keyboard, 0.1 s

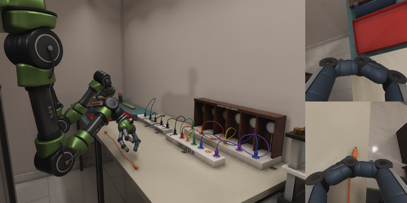R -87 364 822, 32 57 -76, -70 -40 -59, 0, tips 0 -11 145, 12 -22 97, -12 25 146. L -338 243 1342, -48 57 67, 87 39 29, 0, tips 0 11 146, 12 21 97, -12 -25 147. Base. Camera 419, 0 19 98, 100 0 0

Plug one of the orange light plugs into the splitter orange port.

R> f1 s1
